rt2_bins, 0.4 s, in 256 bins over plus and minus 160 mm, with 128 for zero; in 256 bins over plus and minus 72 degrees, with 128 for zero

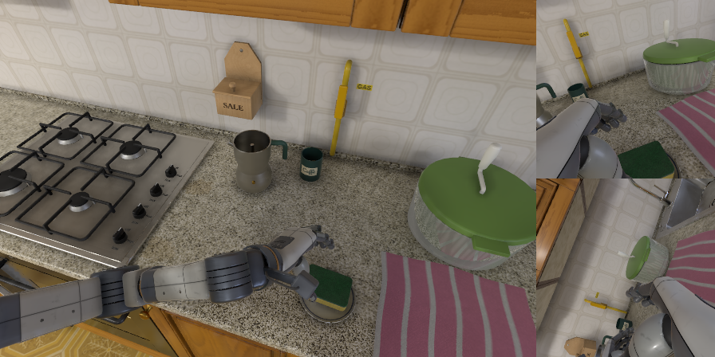R 515 -83 264, 12 98 17, 97 -8 -22, 96, tips 15 -12 123, 21 106 124, 4 106 125, -13 107 122, -28 104 102. L 585 134 124, 44 -23 -87, -74 -64 -21, 88, tips 15 5 125, 21 -99 125, 4 -99 125, -12 -99 122, -28 -98 106. Camera 373 -79 649, 32 63 -71, 89 -46 -1

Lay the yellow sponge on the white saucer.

0 128 128 128 128 128 128 0 128 128 128 128 128 128 128 128 128 128 128 128 128 128 128 107 130 145 128 128 128 21 128 128 128 128 128 128 128 128 128 128 128 128 128 128 128
